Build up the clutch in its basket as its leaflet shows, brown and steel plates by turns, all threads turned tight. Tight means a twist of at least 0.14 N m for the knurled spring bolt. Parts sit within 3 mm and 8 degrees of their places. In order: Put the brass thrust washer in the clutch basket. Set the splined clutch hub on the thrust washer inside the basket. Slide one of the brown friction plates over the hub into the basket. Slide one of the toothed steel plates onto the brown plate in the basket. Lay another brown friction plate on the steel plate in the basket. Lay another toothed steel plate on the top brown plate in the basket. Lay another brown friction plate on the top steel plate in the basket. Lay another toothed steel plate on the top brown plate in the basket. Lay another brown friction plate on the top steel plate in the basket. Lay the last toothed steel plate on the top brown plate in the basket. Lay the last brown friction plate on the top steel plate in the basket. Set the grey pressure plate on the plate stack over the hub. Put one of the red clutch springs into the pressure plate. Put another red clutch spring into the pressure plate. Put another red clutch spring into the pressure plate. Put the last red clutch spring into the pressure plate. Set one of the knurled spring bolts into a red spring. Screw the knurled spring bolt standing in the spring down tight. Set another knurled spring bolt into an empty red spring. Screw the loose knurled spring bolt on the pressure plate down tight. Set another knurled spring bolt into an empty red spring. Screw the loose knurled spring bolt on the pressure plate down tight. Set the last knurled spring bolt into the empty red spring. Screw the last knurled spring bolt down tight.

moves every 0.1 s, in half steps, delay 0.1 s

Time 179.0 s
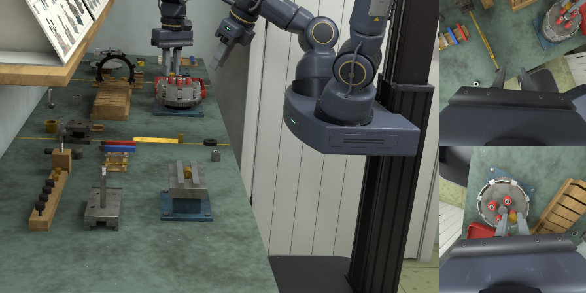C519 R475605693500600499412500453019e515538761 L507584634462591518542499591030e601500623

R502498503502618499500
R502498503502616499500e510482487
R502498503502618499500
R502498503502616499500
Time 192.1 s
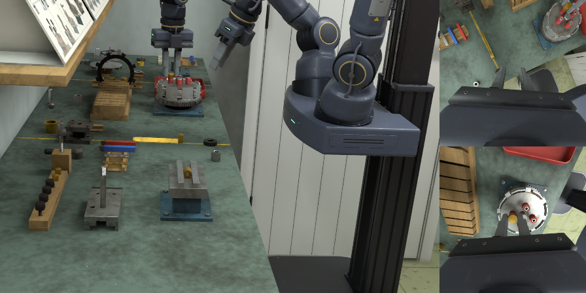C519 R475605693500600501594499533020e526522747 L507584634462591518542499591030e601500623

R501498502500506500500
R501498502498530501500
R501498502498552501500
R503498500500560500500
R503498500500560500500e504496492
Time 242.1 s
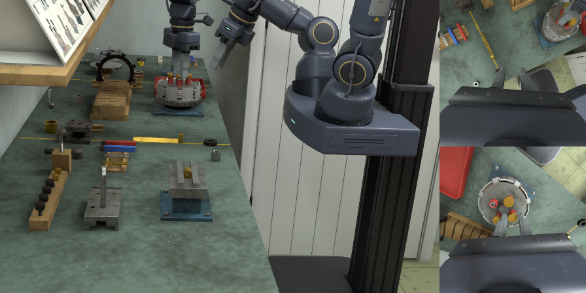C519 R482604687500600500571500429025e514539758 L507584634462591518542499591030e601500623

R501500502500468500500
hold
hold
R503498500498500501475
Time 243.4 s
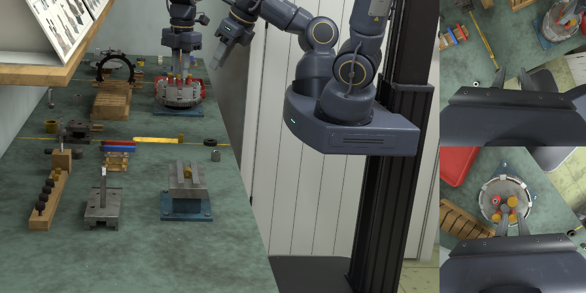C519 R482605687500600500574500432020e513540759 L507584634462591518542499591030e601500623

R503496500500620500500e510482490
R501496502500620500500
R501496502500616500500
R501496502500620500500
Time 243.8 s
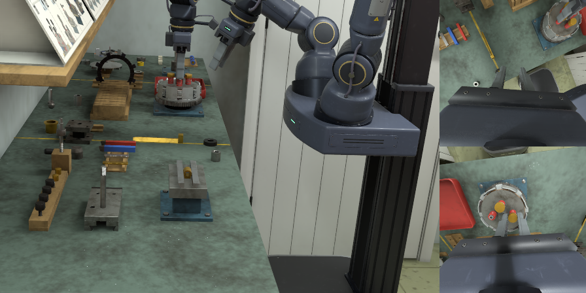C519 R482605687500600500497500400020e516535757 L507584634462591518542499591030e601500623

R501496502500620500500
R501496502500622500500e512480486
R501498502501622502500
R501498502501618502500
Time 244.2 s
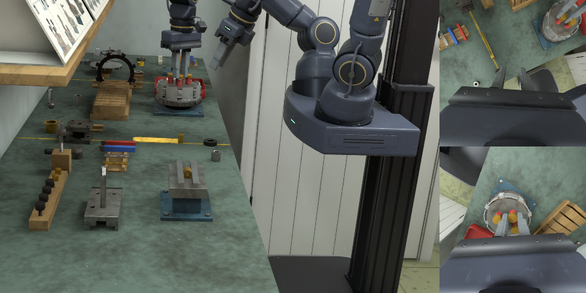C519 R482605687500600500427500431020e519530754 L507584634462591518542499591030e601500623

R501498502500616500500
R503498500500620500500
R504498502500620500500e513486484
R504498502500620500500
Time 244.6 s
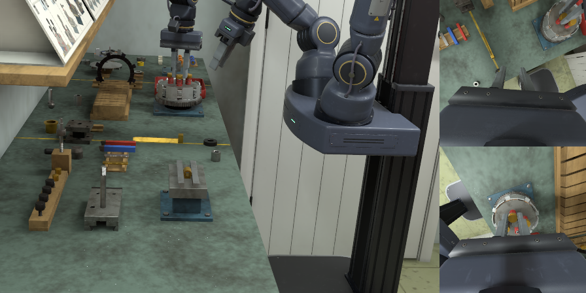C519 R482605687500600500401500513020e523525750 L507584634462591518542499591030e601499623

R504498502500618500500
R504498502500618500500
R504498502500620500500
R503498500500618500500
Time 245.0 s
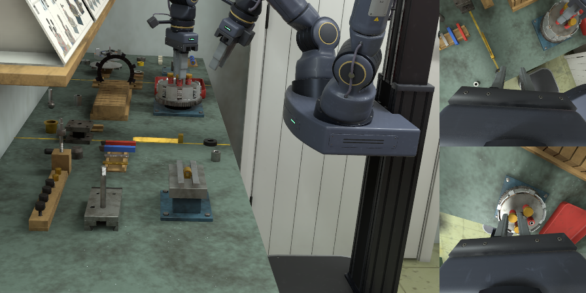C519 R482605687500600500459500591020e527521747 L507584634462591518542499591030e601500623

R503498500500620500500e512490480
R503498500500620500500
R503498500500618500500
R503498500500622500500
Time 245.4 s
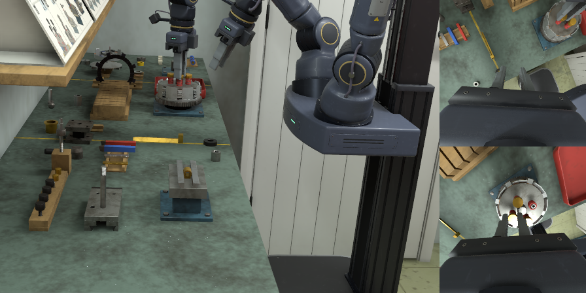C519 R482605687500600500544500590020e530518742 L507584634462591518542499591030e601500623

R503498500500622500500
R503498500500618500500
R503498500500620500500
R503498500500618500500
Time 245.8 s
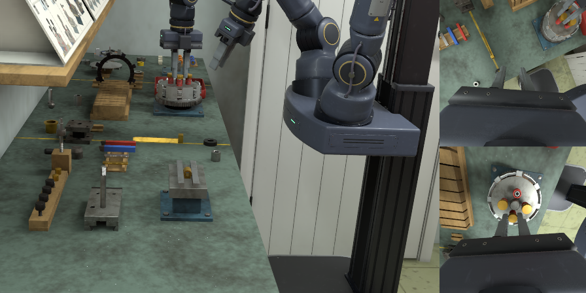C519 R482605687500600500598500521020e535516737 L507584634462591518542499591030e601500623

R503498500500614500500e514494476
R503498500500590500500
R503498500500564500500e516496472
R503498500500532500500
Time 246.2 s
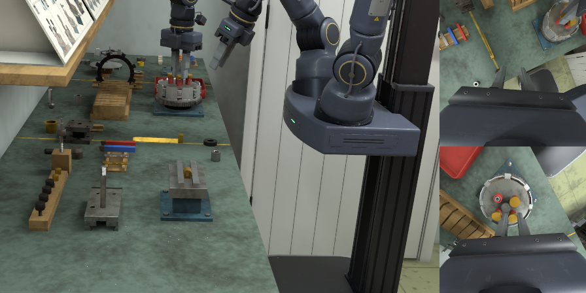C519 R482605687500600500586500450020e538514732 L507584634462591518542499591030e601499623

hold
R503498500500502500500
hold
hold
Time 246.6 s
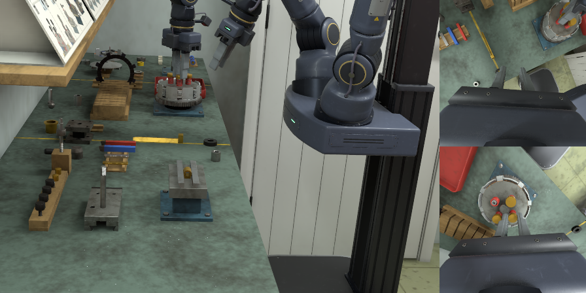C519 R482605687500600500573500432020e540513729 L507584634462591518542499591030e601500623

R503498500500498500510
R503498500500498500505
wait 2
R501498502
hold
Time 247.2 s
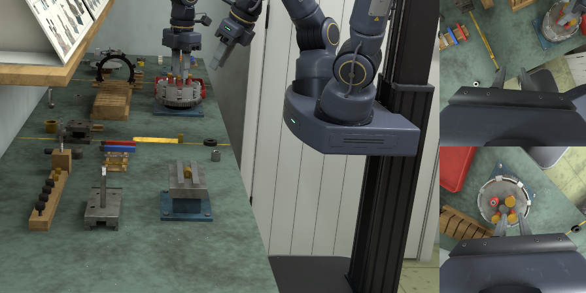C519 R482605687500600500573500432025e540513729 L507584634462591518542499591030e601499623

R500500503500490500500
R501500502500450500500
R502498503500408500500
R502498503500388500500
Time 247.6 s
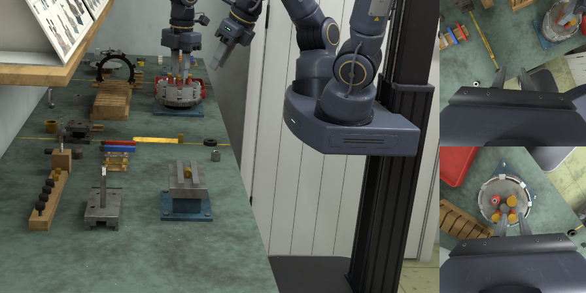C519 R482605687500600500584500445025e539514730 L507584634462591518542499591030e601499623

R502498503500380500500
R501498502500380500500
R501498502500382500500
R501498502499382498500
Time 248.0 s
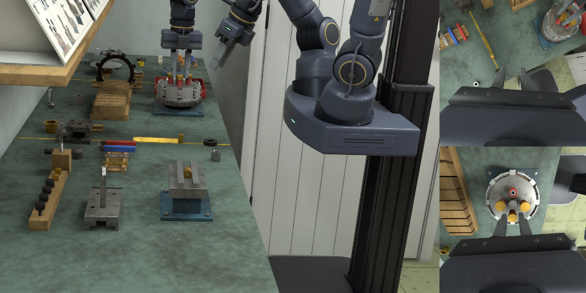C519 R482605687500600501596500528025e536515735 L507584634462591518542499591030e601500623

R501498502499384498500
R501500502500384500500
R503500500500382500500e478516527
R504498502500382500500
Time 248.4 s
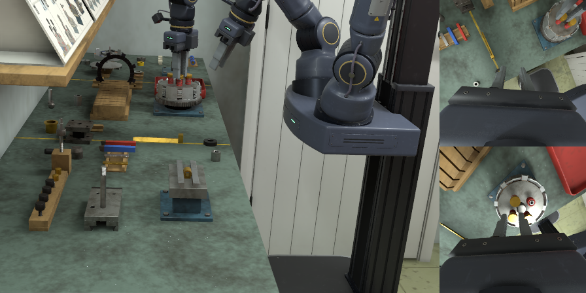C519 R482605687501600500549499587025e532517740 L507584634462591518542499591030e601500623

R502498503500382500500
R501498502499380498500
R501500502499382498500
R501500502500384500500
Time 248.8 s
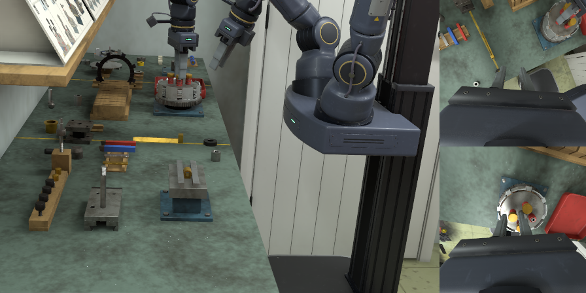C519 R482605687500600500453500588025e527521746 L507584634462591518542499591030e601500623

R503498500500382500500
R503498500500380500500e479524522
R501500502500384500500
R501500502500384500500
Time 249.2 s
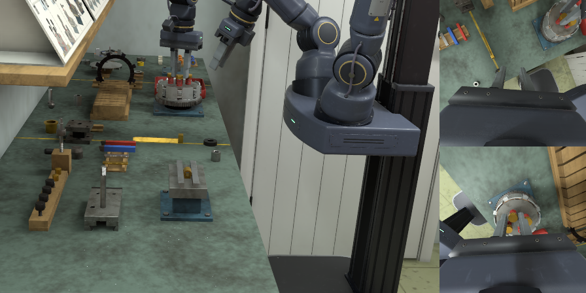C519 R482605687500600501402500520025e524525750 L507584634462591518542499591030e601500623

R501498502500382500500
R501498502500382500500
R501500502500382500500
R503498500499380498500e483526517
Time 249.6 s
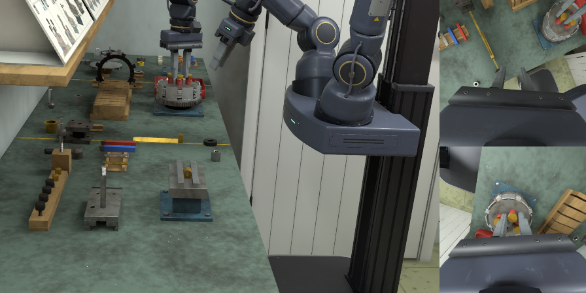C519 R482605687500600501422501437025e520529753 L507584634462591518542499591030e601500623

R504498502499380498500
R501500502498382501500
R501498502498382501500
R501498502500382500500e485528510
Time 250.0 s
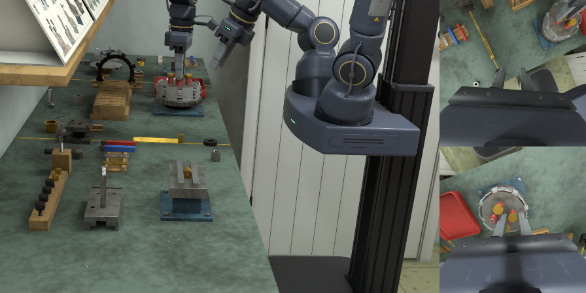C519 R482605687500600500500500400025e517534756 L507584634462591518542499591030e601500623

R503498500500386500500
R501500502500410500500
R503500500500436500500
R501498502500466500500
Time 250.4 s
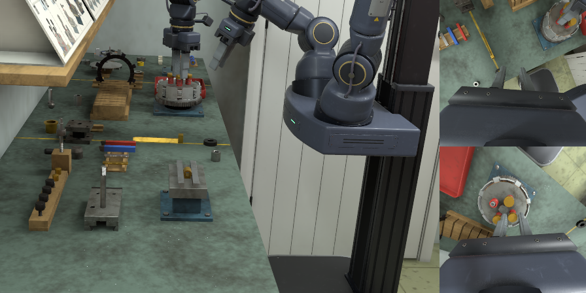C519 R482605687500600500572500430025e514538758 L507584634462591518542499591030e601500623

R501498502500488500500
hold
hold
R503498500500502500476
hold
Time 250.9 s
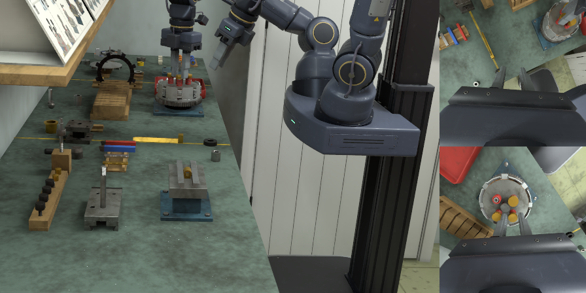C519 R482605687500600500582500442025e514539758 L507584634462591518542499591030e601500623

hold
hold
hold
hold
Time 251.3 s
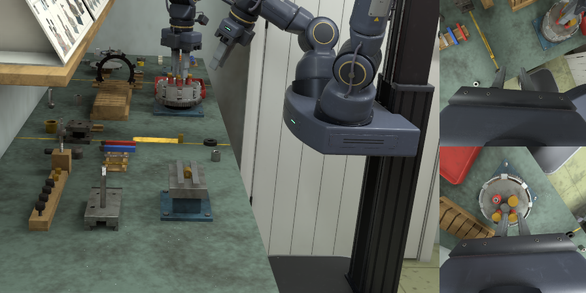C519 R482605687500600500581500442020e514539758 L507584634462591518542499591030e601500623

R503500500500508500500
R503500500498548501500
R504500502498594501500e506488498
R504500502500616500500
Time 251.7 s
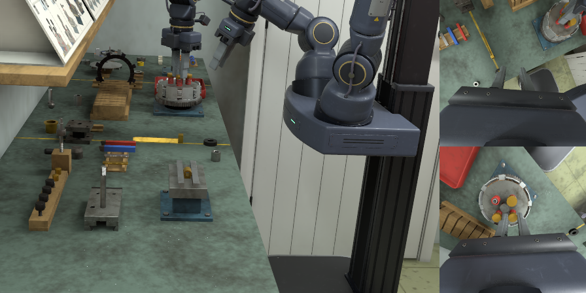C519 R482605687500600500572500430020e515538758 L507584634462591518542499591030e601500623

R504500502500618500500
R504500502500618500500
R504500502500618500500
R504500502502620499500
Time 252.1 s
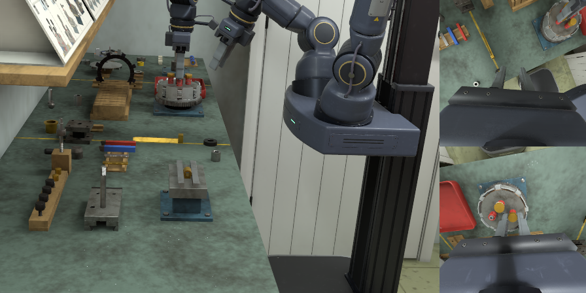C519 R482605687500600500493500400020e517533756 L507584634462591518542499591030e601500623

R503500500502618499500e510484487
R503500500500620500500
R503500500500620500500
R503500500500620500500
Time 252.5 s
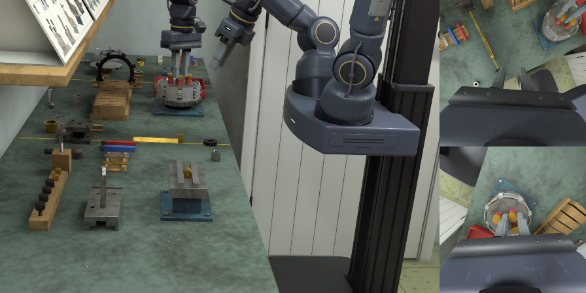C519 R482605687500600500418500442020e520529753 L507584634462591518542499591030e601499623

R503500500500618500500
R503500500500618500500
R503500500500618500500e513486484
R503500500500622500500
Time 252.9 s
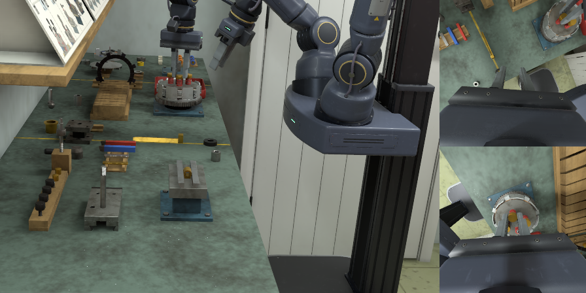C519 R482605687500600500404500527020e524524749 L507584634462591518542499591030e601499623

R503502500500620500500
R503502500500618500500
R503502500500620500500
R503502500500622500500
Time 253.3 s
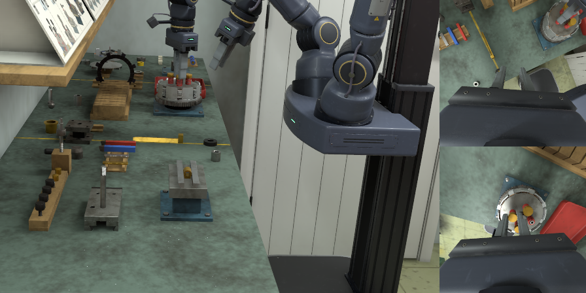C519 R482605687500600500461500592020e528520745 L507584634462591518542500591030e601499623

R503502500500618500500
R503502500500618500500e515490480
R504502502500618500500
R504502502500622500500
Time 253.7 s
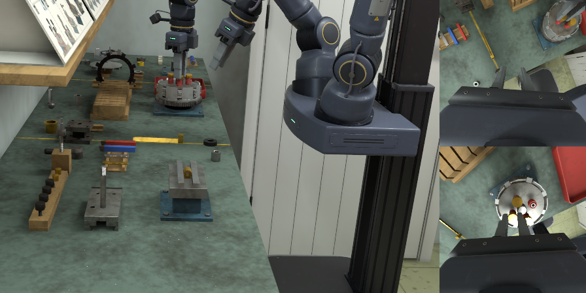C519 R482605687500600500547500588020e532517740 L507584634462591518542499591030e601499623

R504502502500618500500
R504502502500618500500
R504502502502618499500
R504502502502618499500e514498473
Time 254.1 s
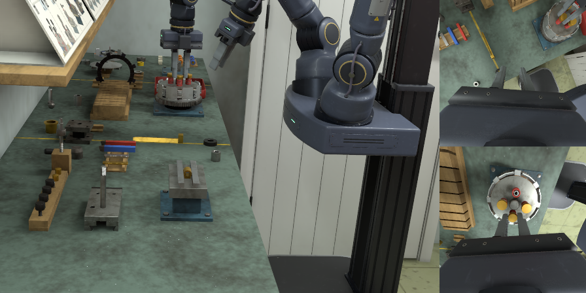C519 R482605687500600499599500517020e536515735 L507584634462591518542499591030e601499623

R504502502500614500500
R504502502500592500500
R504502502502566499500e518498468
R504502502502534499500
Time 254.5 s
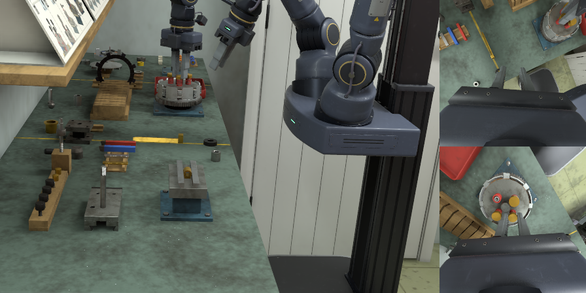C519 R482605687500600499581500442020e540514729 L507584634462591518542499591030e601500623

hold
R504502502500500500500
hold
hold
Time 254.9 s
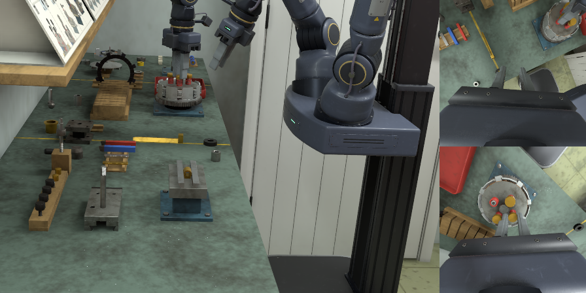C519 R482605687500600500571500430020e542513727 L507584634462591518542499591030e601500623

R504502502500498500510
R504502502500498500505
hold
hold
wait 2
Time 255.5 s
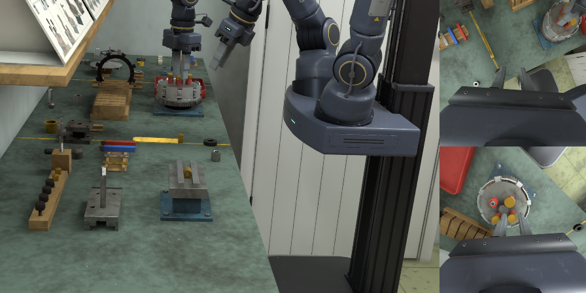C519 R482605687500600500571500430025e542513727 L507584634462591518542499591030e601500623

R501498502500492500500
R501498502500452500500
R501498502500408500500
R501498504500384500500
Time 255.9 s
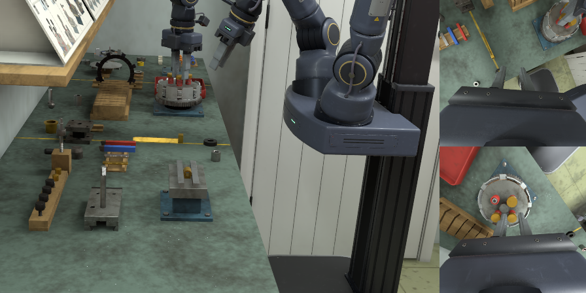C519 R482605687500600500581500441025e541513727 L507584634462591518542499591030e601500623

R501498502500380500500
R501498502500382500500
R501498502500380500500
R502498503500384500500
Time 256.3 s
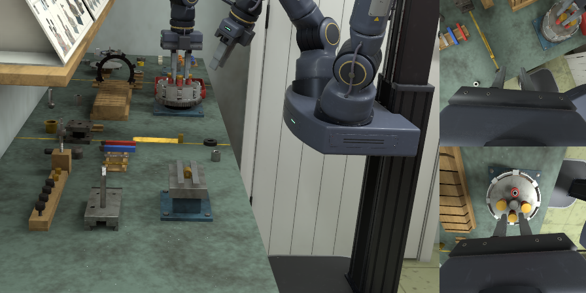C519 R482605687500600500597500524025e537515733 L507584634462591518542499591030e601500623

R502500503500382500500
R501500502500384500500
R501498502500382500500
R501498502499382498500e477516529
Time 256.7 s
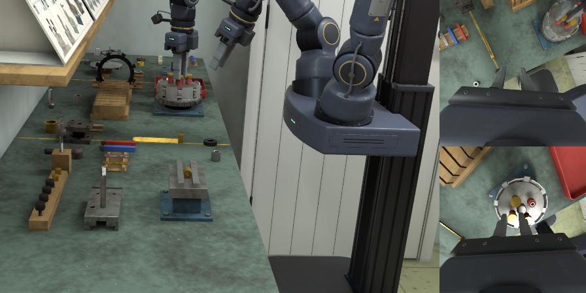C519 R482605687500600500534500594025e533516739 L507584634462591518542499591030e601500623

R503500500499380498500
R501500502500382500500
R501498502501382502500
R502498503500382500500
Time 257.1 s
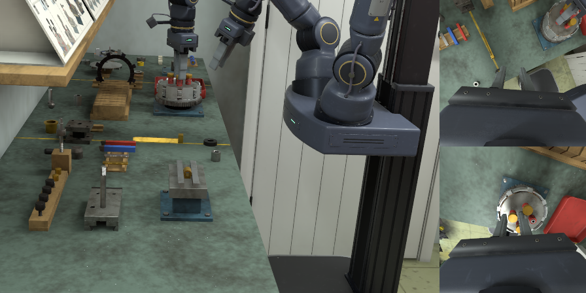C519 R482605687500600500449500586025e529519744 L507584634462591518542499591030e601500623

R503500500500380500500
R501500502500382500500e479522522
R501498502500382500500
R501498502500382500500
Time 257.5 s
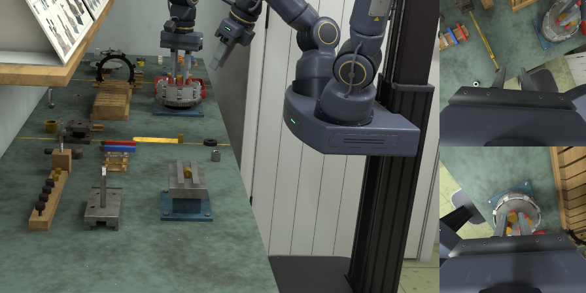C519 R482605687500600500401500516025e525523748 L507584634462591518542499591030e601500623

R503500500500380500500
R503500500500382500500
R501498502500380500500
R501498502500380500500e481526518
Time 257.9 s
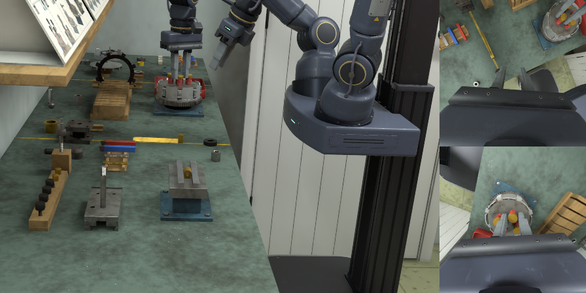C519 R482605687500600500426500433025e521527752 L507584634462591518542499591030e601500623

R501498502500384500500
R501500502500384500500
R503500500500384500500
R501498502498382501500
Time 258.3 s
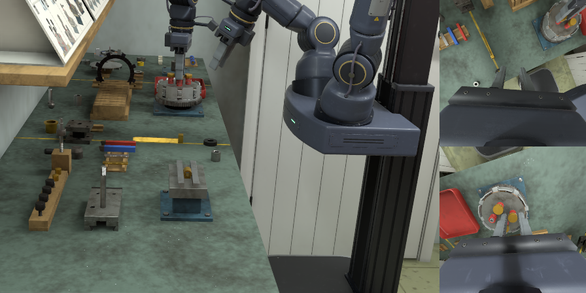C519 R482605687500600501504501400025e518532755 L507584634462591518542499591030e601500623

R502498503499386498500e486528514
R502500503500410500500
R501500502500436500500
R503498500500466500500
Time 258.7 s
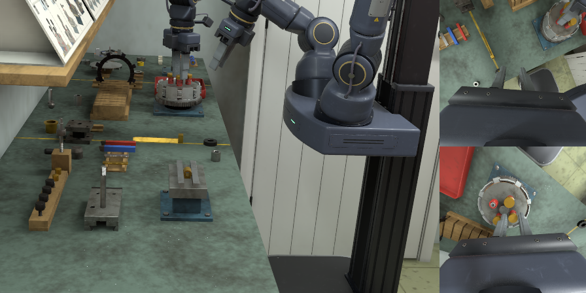C519 R482605687500600500571500429025e515537758 L507584634462591518542499591030e601500623

hold
hold
R503498500500500500476
hold
hold
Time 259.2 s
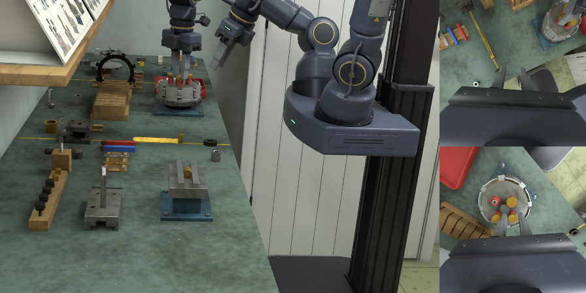C519 R482605687500600500577500436025e515538758 L507584634462591518542499591030e601500623

hold
R503498500500508500500
R503498500500550500500
R503498500498594501500
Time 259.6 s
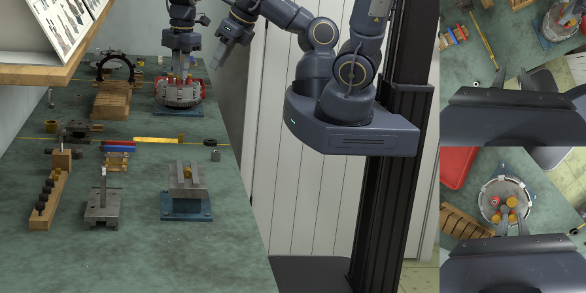C519 R482605687500600500575500434019e515537757 L507584634462591518542499591030e601500623

R503498500498612501500e509482493
R501498502500618500500
R501498502500618500500
R501498502500618500500
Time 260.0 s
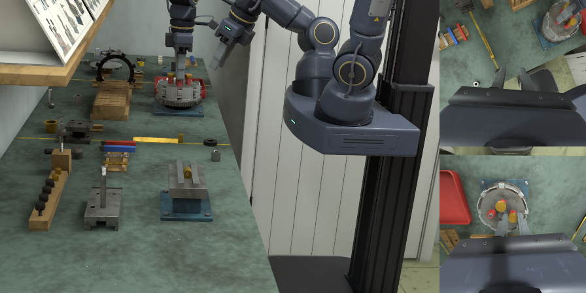C519 R482605687500600500507500400019e517533756 L507584634462591518542499591030e601500623

R501498502500620500500
R501498502500616500500e511482488
R501498502500618500500
R501498502500618500500
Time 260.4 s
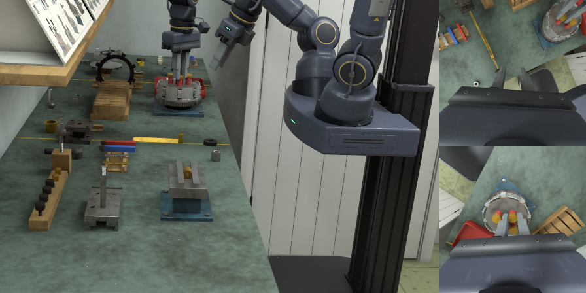C519 R482605687500600500427500431019e521528753 L507584634462591518542499591030e601500623

R501498502500618500500
R501498502500618500500
R502498503500620500500
R502498503502616499500e513488482
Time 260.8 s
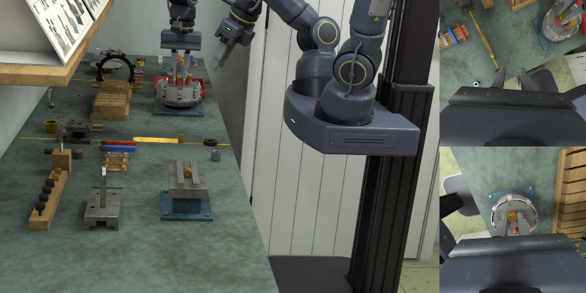C519 R482605687500600499401500513019e524523749 L507584634462591518542499591030e601499623

R504498502502616499500
R504498502500618500500
R504498502500620500500
R504498502500620500500
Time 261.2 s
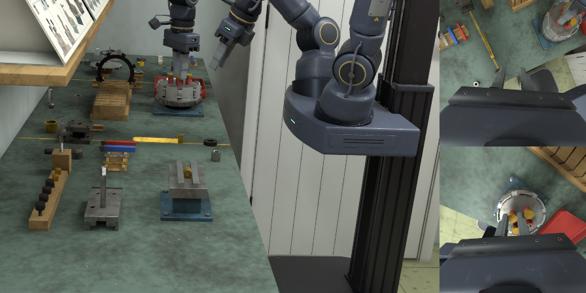C519 R482605687500600500446500584019e528520745 L507584634462591518542499591030e601500623

R504498502500622500500
R504498502500620500500
R503498500499618498500e511494478
R503498500499618498500
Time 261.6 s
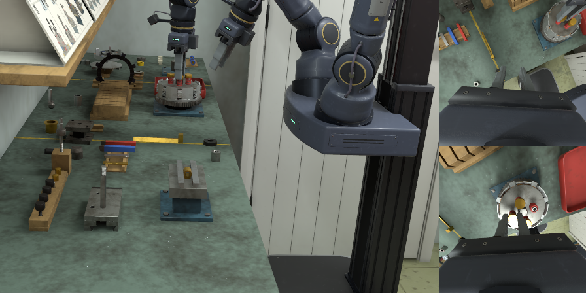C519 R482605687499600500532500595019e533517739 L507584634462591518542499591030e601500623

R503498500500618500500
R503498500500618500500
R503498500500620500500
R503498500500620500500
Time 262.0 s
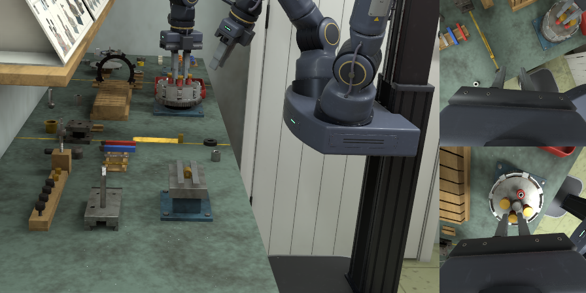C519 R482605687500600500593500536019e536515734 L507584634462591518542499591030e601500623

R503498500500620500500
R503498500500614500500
R503500500500590500500
R503500500500562500500e513500474
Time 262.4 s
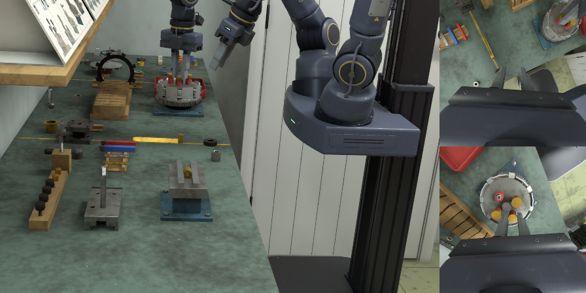C519 R482605687500600500587500450020e541513728 L507584634462591518542499591030e601500623

R504498502500534500500
R504498502500512500500
hold
hold
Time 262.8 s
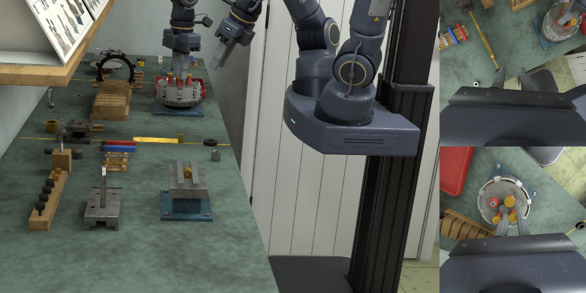C519 R482605687500600500569500427020e543513724 L507584634462591518542499591030e601500623

R504500502502500499510
R504500502502500499505
hold
hold
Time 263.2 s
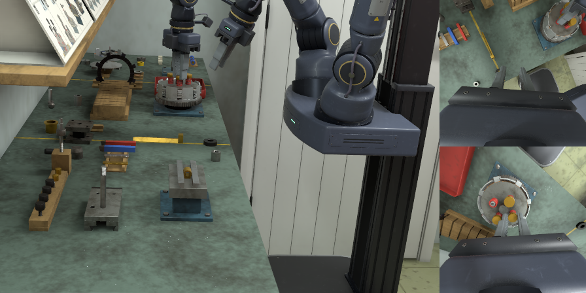C519 R482605687500600500568500427028e543513724 L507584634462591518542499591030e601500623

R501498502500478500500
R501498502499442498500
R500498503499418498500
R501498504498408501500
